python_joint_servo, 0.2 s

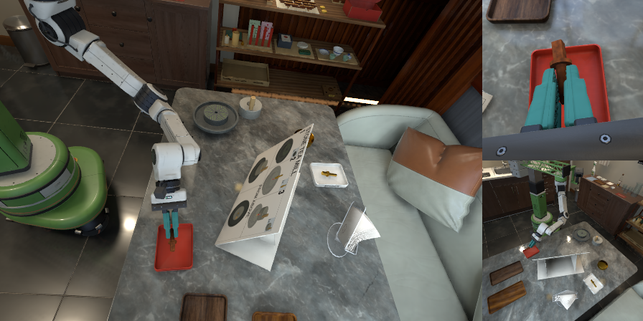R joints 41 59 52 60 -59 -53 -160, 519 -735 87, -15 -76 -63, -98 19 0, 11. Torso joints 297. Base. Camera 509 -1040 805, 33 54 -78, 92 -37 13
arm.servo_j([0.717, 1.027, 0.905, 1.040, -1.029, -0.920, -2.795])
arm.gripper.move(0.011)
torso.move(0.297)
base.move(0.000, 0.000, 0.000)

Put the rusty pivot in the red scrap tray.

arm.servo_j([0.727, 0.994, 0.898, 1.005, -1.031, -0.880, -2.750])
arm.gripper.move(0.000)
